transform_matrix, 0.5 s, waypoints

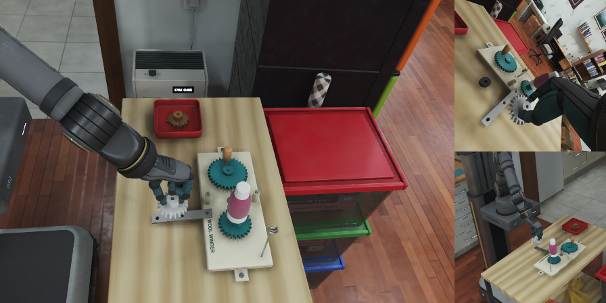R 515 -197 96, 1 -10 -99, 100 3 0, 8, tips 13 24 104, 13 52 105, 6 37 54. Base. Camera 501 -580 673, 16 64 -76, 99 -13 10
matrix: -0.033 0.999 0.006 0.515 0.994 0.033 -0.104 -0.197 -0.104 0.003 -0.995 0.096; gripper: 0.008; thumb: 0.013 0.024 0.104; index: 0.013 0.052 0.105; middle: 0.006 0.037 0.054
base: 0.000 0.000 0.000

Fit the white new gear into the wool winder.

matrix: 0.014 1.000 0.011 0.622 0.995 -0.013 -0.096 -0.155 -0.096 0.013 -0.995 0.091; gripper: 0.000; thumb: 0.014 0.035 0.101; index: 0.014 0.042 0.102; middle: 0.006 0.038 0.053
